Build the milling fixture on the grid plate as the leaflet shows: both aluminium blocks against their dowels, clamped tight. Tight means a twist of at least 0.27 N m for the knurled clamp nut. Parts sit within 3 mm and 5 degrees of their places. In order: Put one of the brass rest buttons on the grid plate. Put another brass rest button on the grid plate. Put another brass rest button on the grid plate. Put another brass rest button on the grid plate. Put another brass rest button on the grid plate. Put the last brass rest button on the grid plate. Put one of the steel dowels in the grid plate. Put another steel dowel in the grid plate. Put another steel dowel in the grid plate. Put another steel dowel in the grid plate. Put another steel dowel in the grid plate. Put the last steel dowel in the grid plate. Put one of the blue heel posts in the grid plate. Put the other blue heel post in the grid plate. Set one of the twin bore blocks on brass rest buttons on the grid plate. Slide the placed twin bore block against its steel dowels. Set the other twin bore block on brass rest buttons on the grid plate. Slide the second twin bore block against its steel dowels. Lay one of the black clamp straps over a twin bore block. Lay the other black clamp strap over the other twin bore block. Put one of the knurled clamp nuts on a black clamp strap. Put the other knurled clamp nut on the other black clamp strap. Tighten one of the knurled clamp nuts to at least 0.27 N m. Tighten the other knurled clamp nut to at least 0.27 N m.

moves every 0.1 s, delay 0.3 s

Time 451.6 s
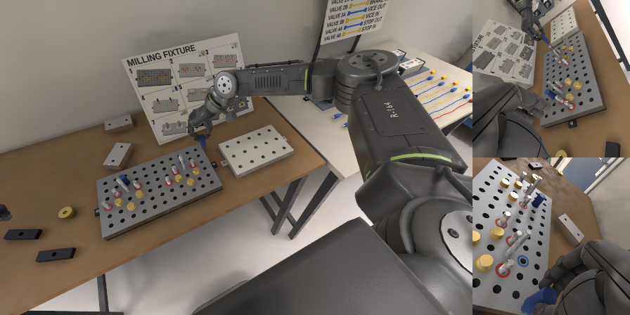C552 R471617361500600500401500489012t513527604i520552605m504552605r492535547l482535543e561552335 L384592277500600500438500421081t513510603i518411604m503410605r489410602l476412586e380549187

R486523491e483513499
hold
hold
hold
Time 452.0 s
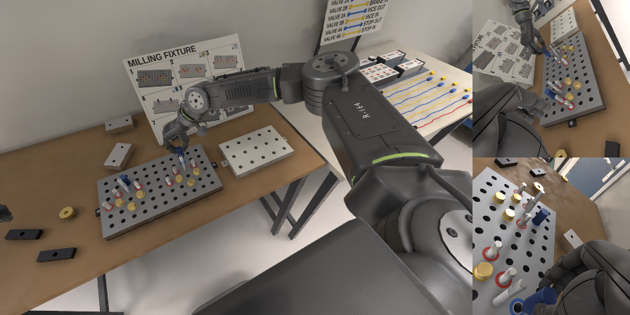C552 R456621353501600500401501487012t513527604i520552605m504552605r492535547l482535543e546554336 L384593277500600500438500421081t513510603i518411604m503410605r489410602l476412586e380549187

Rt501516495i499491497m500491496r500501499
hold
hold
hold
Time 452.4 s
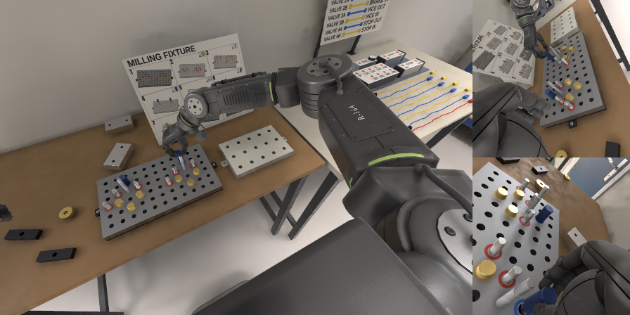C552 R455625352500600500401500487012t513527604i520552605m504552605r492535547l482535543e544555336 L384592277500600500438500421081t513510603i518411604m503410605r489410602l476412586e380549187

R502499500
hold
R502499500
hold
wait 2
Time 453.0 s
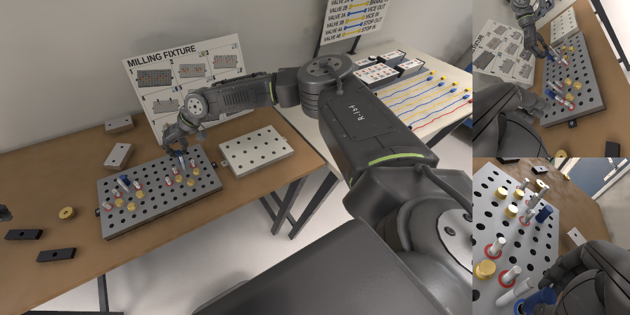C552 R455625353500600500401500487012t513527604i520552605m505552605r492536547l482535543e544555336 L384592277500600500438500421081t513510603i518411604m503410605r489410602l476412586e380549187

R502500499
R502501498
R502502498
R501503499
R501504499
R501504499
R502505499
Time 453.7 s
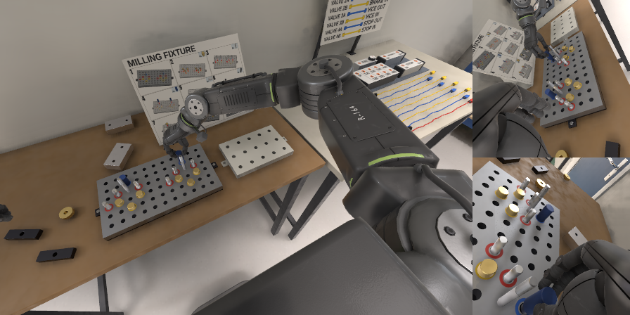C552 R455626352500600500401500487012t513527604i520552605m505552605r492536547l482535543e545556336 L384592277500600500438500421081t513510603i518411604m503410605r489410602l476412586e380549187

R502505500
R502506500
R502506500
R502506500
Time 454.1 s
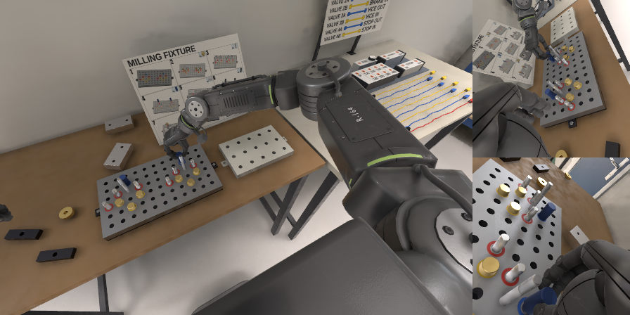C552 R455627352500600500401500487012t513527604i520552605m505552605r492536547l482535543e544557336 L384592277500600500438500421081t513510603i518411604m503410605r489410602l476412586e380549187

R502504499
hold
R502501499
hold
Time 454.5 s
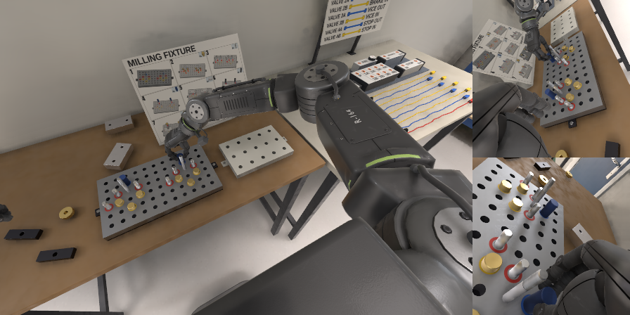C552 R456629353500600500401500487012t513527604i520552605m505552605r492536547l482535543e544558336 L384592277500600500438500421081t513510603i518411604m503410605r489410602l476412586e380549187

hold
Rt500508498i499495499m500496499
R502499500t501500500i500500501m500499500
Rt500499500i500501500m500501500
R502497500t500499500i500502500m500501500
R502486499t500498499i500502499m500502499
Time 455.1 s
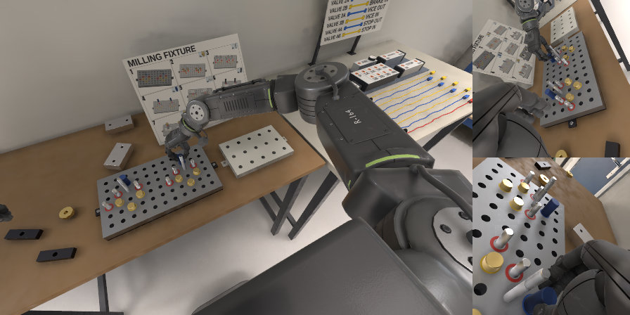C552 R456630353500600500401500487013t512526604i520552605m505552605r492536547l482535543e544559336 L384592277500600500438500421081t513510603i518411604m503410605r489410602l476412586e380549187

R505472499t500497500i500503500m500503500
R520461499t500496500i500503500m500504500e524474501
R539458500500502500500i500502500r500500501
R559462501l500500502
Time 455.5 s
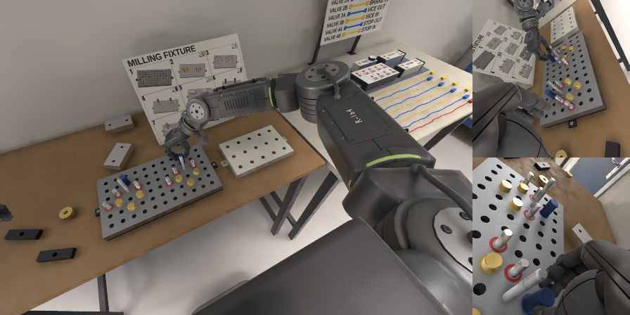C552 R456628353500600500401500487018t512524604i521554605m505554605r492536547l482535543e544558336 L384592277500600500438500421081t513510603i518411604m503410605r489410602l476412586e380549187

R571469501499503500500i499501500r500498505l500498504
R578474502m501500500r500499503l500499503
R580476502499502500500r500499505l500498504e572493476
R580477501499502500500e569495471
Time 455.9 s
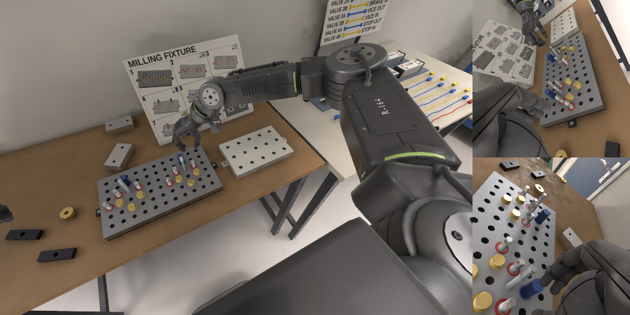C552 R465617353500600501401500489024t512521604i521557605m505558605r492536547l482535543e556550336 L384593277500600500438500421081t513510603i518411604m503410605r489410602l476412586e380549187

R580477501499503500500r500499504l501499502e565494466
R580477501r500500502l501500501
R580477501499502499500l501500501
R579477501499502499500r500500501l500500501
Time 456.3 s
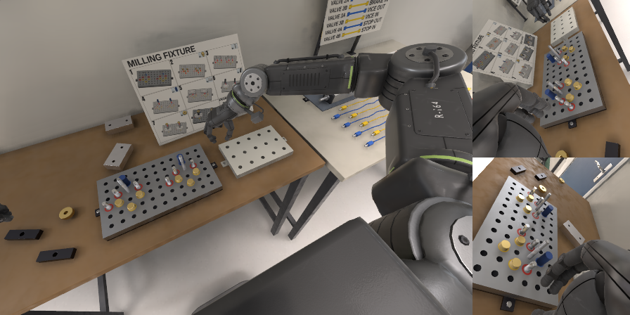C552 R493608354499600501400500492024t512521604i520558605m505558605r492534553l482533549e579547329 L384592277500600500438500421081t513510603i518411604m503410605r489410602l476412586e380549187

R577478501499502499500
R567480500500502500500
R555484500
R535490500499501499500
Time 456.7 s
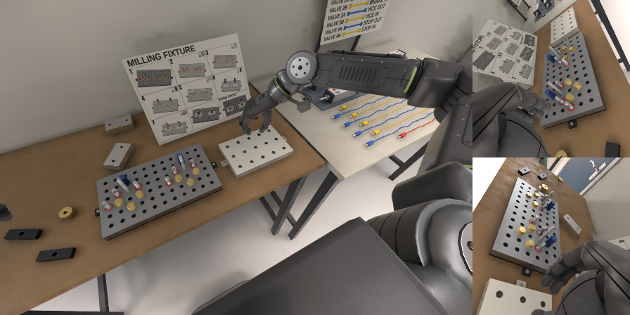C552 R518600355499600500400499494025t512521604i520558605m506558605r492534555l482533550e598547316 L384592277500600500438500421081t513510603i518411604m503410605r489410602l476412586e379549188

R519495500
hold
hold
R501499499500500500500
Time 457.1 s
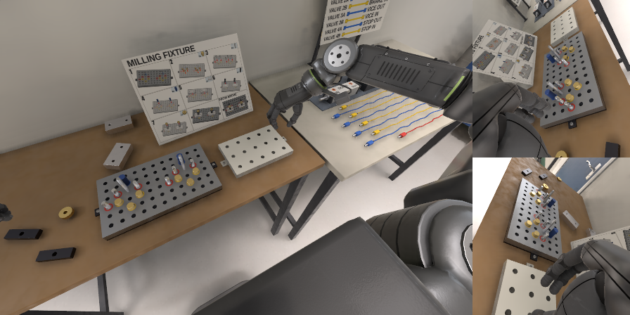C552 R533596355499600501400499496025t512521604i520558605m506558605r492534556l482533550e608549305 L383592277500600500438500421081t513510603i518411604m503410605r489410602l476412586e379549188

hold
B502503496
B508510483
B516521466
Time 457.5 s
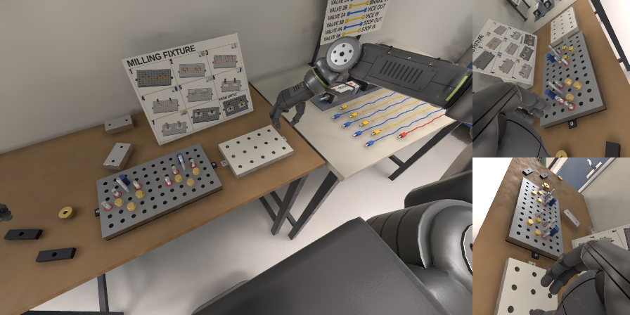C552 R535595355500600500400500496025t512521604i520558605m506558605r492534556l482533550e609549305 L384592277500600500438500421081t513510603i518411604m503410605r489410602l476412586e379549188

B525531449
B531538438
B535541432
B534541432
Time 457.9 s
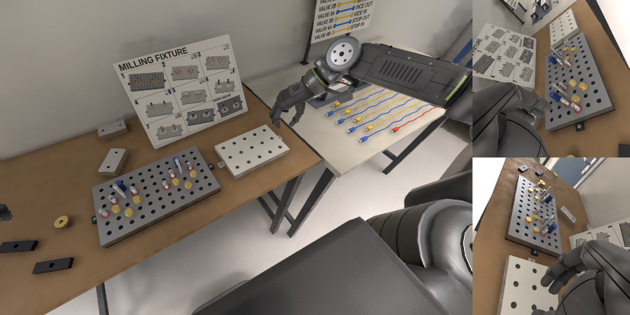C552 R534596355499600500400499496025t512521604i520558605m506558605r492534556l482533550e607549307 L383591277499600500439500421081t513510603i518411604m503410605r489410602l476412586e380549186

B531538438
B525531449
B517521465
B508510483
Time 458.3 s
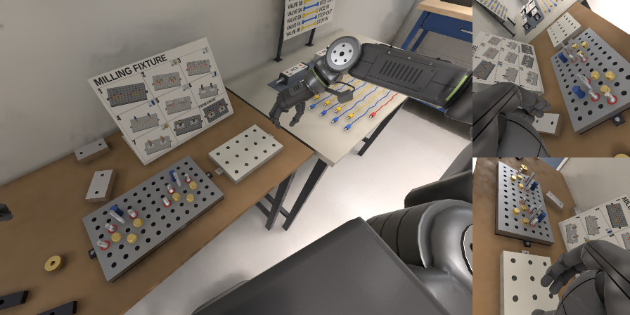C552 R535595355500600500400500496025t512521604i520558605m506558605r492534556l482533550e610549307 L384592278500600500438500421081t513510603i518411604m503410605r489410602l476412586e384549185

hold
hold
hold
hold
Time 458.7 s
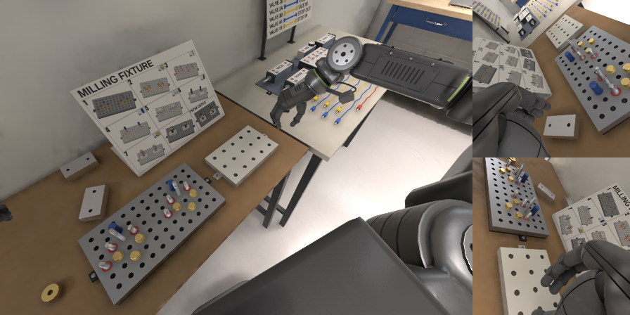C552 R536595355500600500400500496025t512521604i520558605m506558605r492534556l482533550e611549304 L384592277500600500438500421081t513510603i518411604m503410605r489410602l476412586e381549187

hold
hold
hold
hold
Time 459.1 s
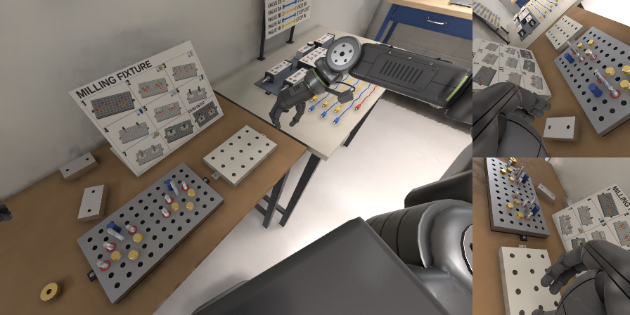C552 R535595355500600500400500496025t512521604i520558605m506558605r492534556l482533550e608549305 L383592277500600500438500421081t513510603i518411604m503410605r489410602l476412586e379549188

hold
hold
hold
L497506512500493500500t500496501i500505501m500505500r500505500l500503502
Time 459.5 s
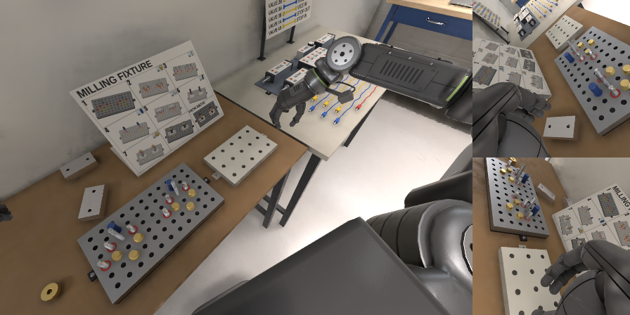C552 R535595355500600500400500496025t512521604i520558605m506558605r492534556l482533550e609549305 L384592277500600500438500421081t513510603i518411604m503410605r489410602l476412586e379549188

L495512526500485500500
L491521543500476500500t500496501i500506501m500505500r500505500l500503502
L488527555501469500500t500494500i500505500m500505500r500505500l500504502
L486530563501465500500t500497500i500501500m500501500r500505500l500504502
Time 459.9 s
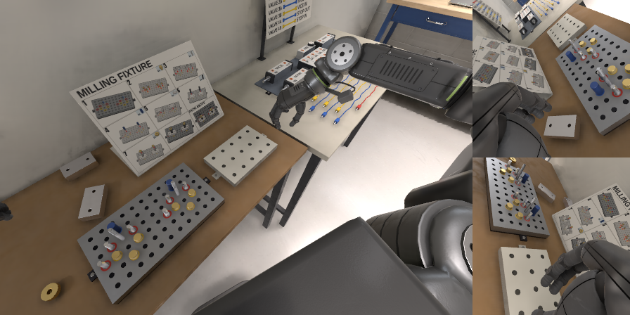C552 R535595355500600500400500496025t512521604i520558605m506558605r492534556l482533550e609549305 L383593279500600500441500419081t513508604i518414605m503413605r490413602l476414587e379549188

L486532566501463501500t500487502i500505501m500503500
L487532567501462501500t500498500i500501500l501500500e497496562
L487532568502462501500t500487500i500506500m500504500l500501500e501497567
L486532568502462501500t501475498i500512500m500507500
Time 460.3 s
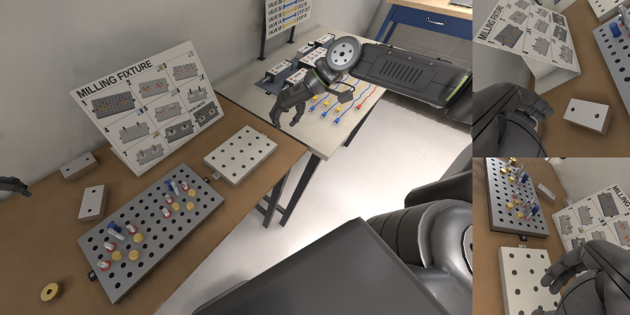C552 R535595355500600500400500496025t512521604i520558605m506558605r492534556l482533550e609549305 L379601296501600499471499404072t513502605i518419606m503418605r490419602l476418589e376548200

L486532568502462501500t500505499i500498499m500501500
L486532568502462501500m500498500
L486532568502462502500
L486533567501462502500i500497500e539522583
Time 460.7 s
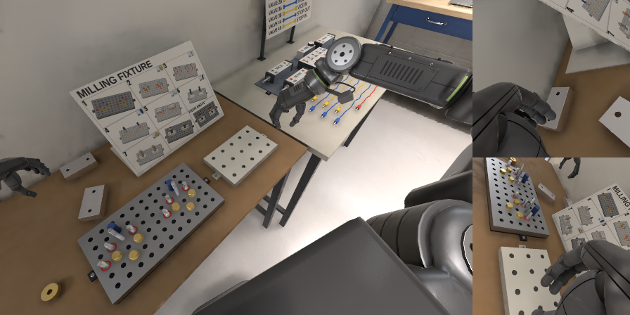C552 R535596355500600500400500496025t512521604i520558605m506558605r492534556l482533550e609549304 L374612318501600498512498401044t513483605i518429606m503424605r490420602l476420589e376548220

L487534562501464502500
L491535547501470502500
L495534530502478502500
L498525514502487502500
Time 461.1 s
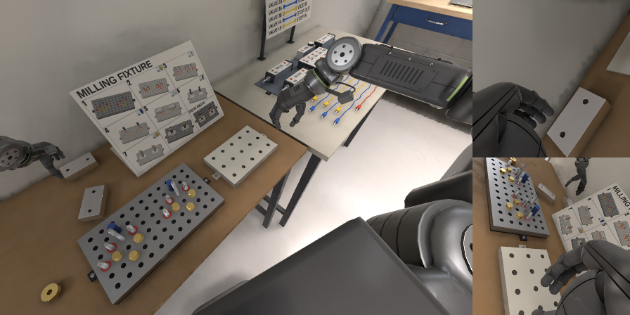C552 R535596355500600500400500496025t512521604i520558605m506558605r492534556l482533550e609549304 L370622337501600499547498412067t513500604i518421605m503421605r490420602l476420589e383553245

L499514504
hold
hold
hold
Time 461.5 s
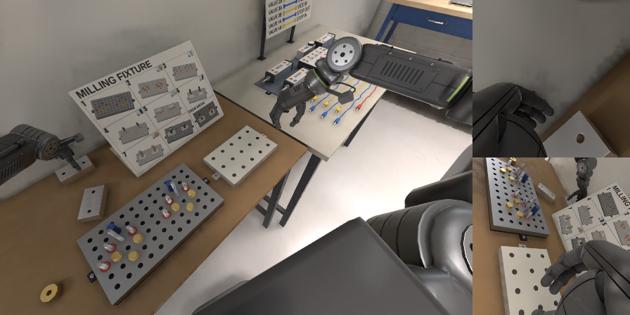C552 R535596354500600500400500496025t512521604i520558605m506558605r492534556l482533550e609549303 L367633349501600499570499429068t513501604i518420605m503420605r490420602l476420589e396562262

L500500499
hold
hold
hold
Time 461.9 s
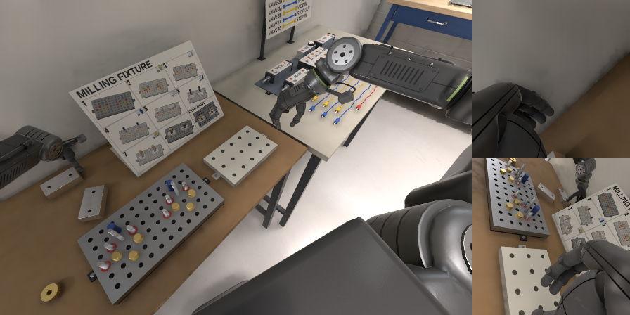C552 R535596355500600500400500496025t512521604i520558605m506558605r492534556l482533550e609549304 L367634350500600500571500430068t513501604i518420605m503420605r490420602l476420589e397563264

L500488498t500502500i500498500m500498500r500498500l500498499
L499478496
L494472485500499500500t500502500
L489476471
L483491459500498499500
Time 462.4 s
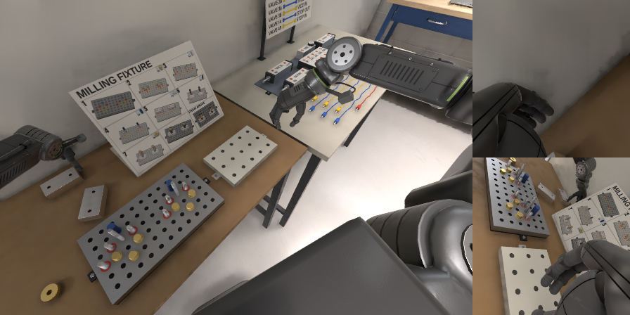C552 R535596355500600500400500496025t512521604i520558605m506558605r492534556l482533550e609549304 L367633350500600500571500429070t513502604i518419605m503419605r489419602l476419589e397563263

L482507455500498499500e475493466
L485520463
L491525476
L496520488
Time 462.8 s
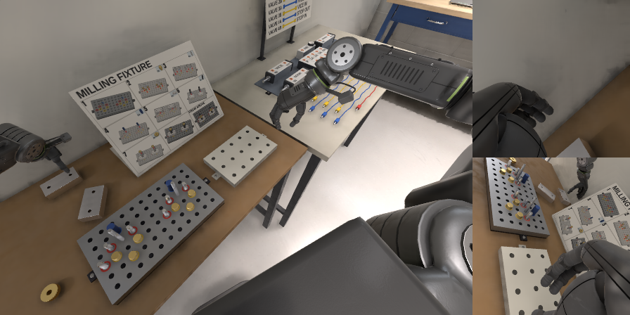C552 R535596355500600500400500496025t512521604i520558605m506558605r492534556l482533550e609549304 L363626342499600500572501430072t513503604i518418605m503419605r489418602l476418588e390557256

hold
hold
L500500498
hold
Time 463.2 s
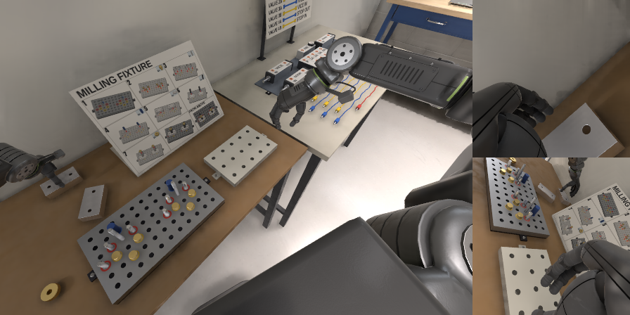C552 R535595355500600500400500496025t512521604i520558605m506558605r492534556l482533550e609549304 L360633334500600500573500431072t513503604i518418605m503419605r489418602l476418588e386558249

hold
L499508498500499500500
L499516497
L499519497
L500515497t500496500i500503500m500503500r500503500l501503502
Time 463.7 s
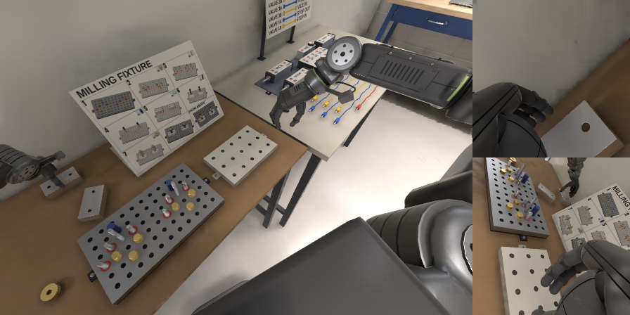C552 R535595355500600500400500496025t512521604i520558605m506558605r492534556l482533550e609549304 L360634334500600500573500431072t513503604i518418605m503419605r489418602l476418588e386558249

L500509498t500495501i500502500m500501500r500504500
L500505498t500485501i500507501m500504500r500506500l500505502
Lt500496500i500504500m500504500r500504500l500510502
Lt500494499i500509500m500510500r500505500
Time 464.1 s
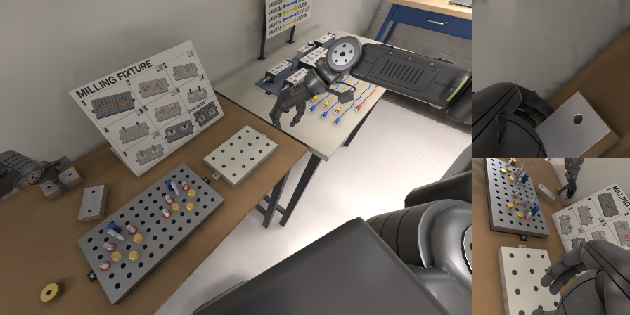C552 R535595355500600500400500496025t512521604i520558605m506558605r492534556l482533550e609549304 L360639334500600500573500432071t513502604i518419605m503419605r490419602l476418589e387561250

Lt500499500i500500499m500501500r500503500l500501501
Lt501482498i500508500m500505499r500504500l500501500
Lt502469494i500514499m500507499r500503500l500502500
L500498499t502465491i499517499m500509499r500505500l500501500
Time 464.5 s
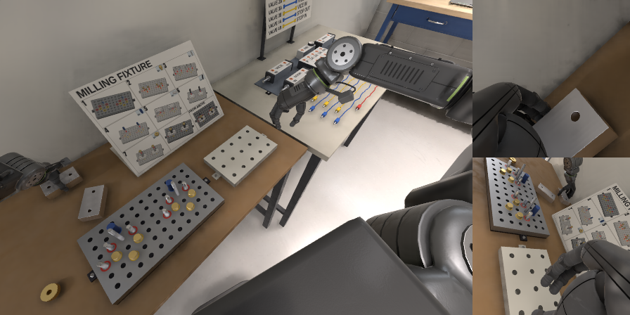C552 R535595355500600500400500496025t512521604i520558605m506558605r492534556l482533550e609549304 L360640334500600500573500432056t513494605i518426606m503425605r490425602l477428591e387562250

L500494499t502465490i499521497m500512498r500506500l500503500
L501488499t502465490i500522497m500513498
L504476498
L512466496t500467491i500520498m501511499l500503500e493477494
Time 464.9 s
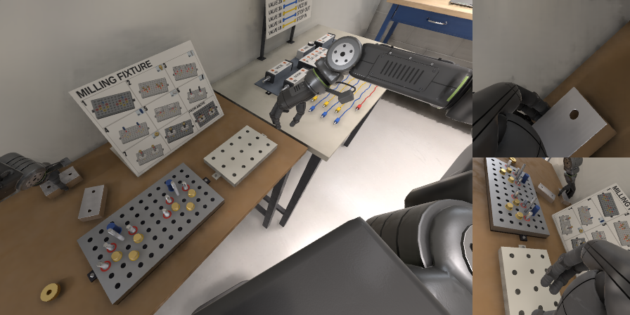C552 R535595355500600500400500496025t512521604i520558605m506558605r492534556l482533550e609549304 L360640334500600500573500432050t514490605i517427605m503427605r489427602l477427592e387562250

L531463492t498472494i500516499m501509499e491474490
L552467488t497477495i500513499m501507499r501504500
L569473484t497483497i500510499m500506499r501502500
L578477483t496485498i500508500m500505500
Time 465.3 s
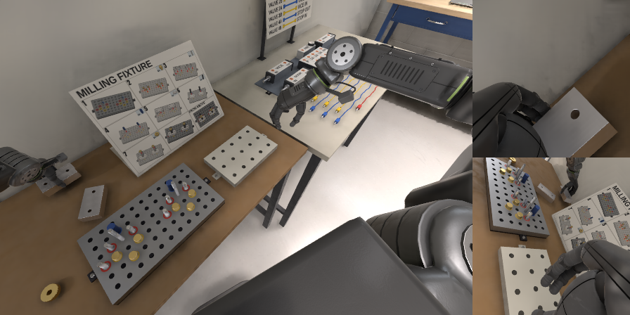C552 R535596355500600500400500496025t512521604i520558605m506558605r492534556l482533550e609549304 L362634333500600500573500432050t515490605i517428605m503428605r489428602l477430591e386559248

Re499501502 L581478482t497484498i500508500e501487503
L582480482t499476496i500511499m501506499r500503500e505488510
L582480482t501467492i500516498m501509498r500504500l501503501e509488517
L582480482t501463490i500518498m501510498e516480527
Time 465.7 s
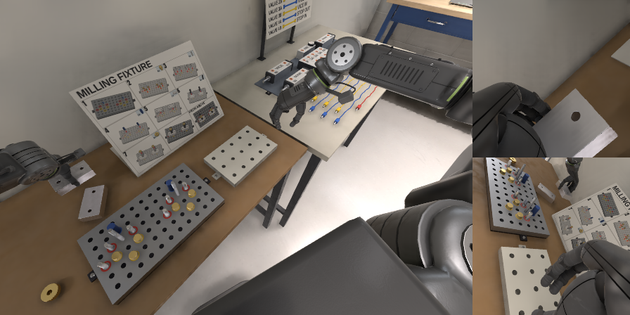C552 R535596355500600500400500496025t512521604i520558605m506558605r492534556l482533550e609549304 L383625329500600501573501432052t513492605i517428605m503428605r490428602l477430591e383552244

L583480482t501462489r500505499e524465535
L582480481t501463490l500502500e537451544
L582481481t501466492i500517498m500509499l500501500e549444548
L581480481t500471494i500515499m500508499r500504500e561440548
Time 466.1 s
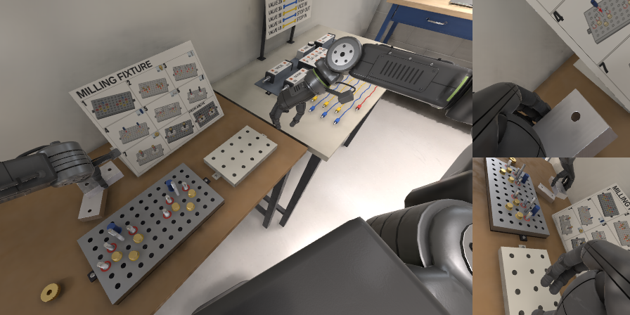C552 R535596355500600500400500496025t512521604i520558605m506558605r492534556l482533550e609549304 L409619324500600501573501432050t513492605i517429605m504429605r490429602l477430592e385548248

L580481481t500476496i500511499m500506499r500503500l500502500e569444544
L579482481t499481497i500509499m500505499e568459538
L579490480t499484498i500507500m500504500r500502500e572472535
L575502481t499484498e567490533
